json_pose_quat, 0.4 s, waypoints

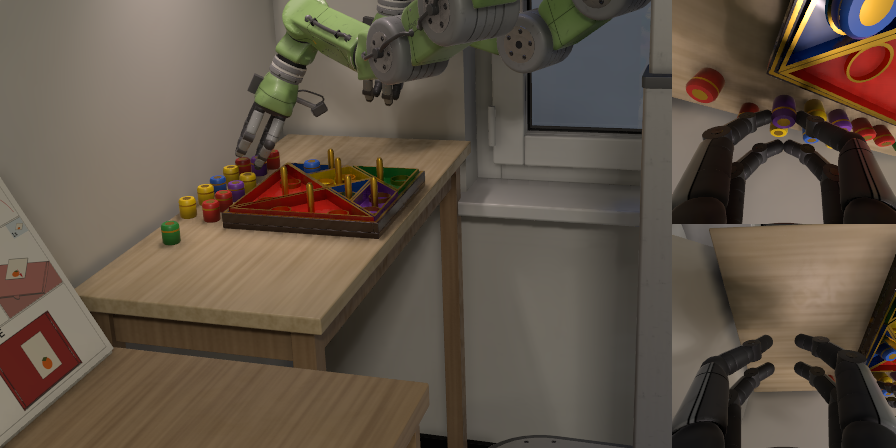R 445 -337 853, 17 0 -98, 0 100 0, 24, tips 18 -20 146, 18 20 146, -18 20 146, -18 -20 146. L 621 -123 793, 43 19 -88, -40 92 0, 22, tips 18 18 146, 18 -20 146, -18 -7 142, -18 7 143. Base. Camera -202 1566 1340, 35 -87 -34, -94 -35 -6
{"right": {"position": [0.445, -0.337, 0.853], "rotation": [0.087, -0.001, 0.996, 0.002], "gripper": 0.024, "thumb": [0.018, -0.020, 0.146], "index": [0.018, 0.020, 0.146], "middle": [-0.018, 0.020, 0.146], "ring": [-0.018, -0.020, 0.146]}, "left": {"position": [0.621, -0.123, 0.793], "rotation": [0.238, -0.199, 0.949, 0.049], "gripper": 0.022, "thumb": [0.018, 0.018, 0.146], "index": [0.018, -0.020, 0.146], "middle": [-0.018, -0.007, 0.142], "ring": [-0.018, 0.007, 0.143]}, "base": [0.000, 0.000, 0.000]}

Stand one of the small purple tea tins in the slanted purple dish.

{"right": {"position": [0.445, -0.337, 0.854], "middle": [-0.018, 0.019, 0.147], "ring": [-0.018, -0.019, 0.147]}, "left": {"position": [0.567, -0.090, 0.848], "rotation": [0.235, -0.253, 0.937, 0.061], "gripper": 0.007, "thumb": [0.018, 0.009, 0.143], "index": [0.018, -0.006, 0.142], "middle": [-0.018, -0.006, 0.142], "ring": [-0.018, 0.006, 0.142]}}
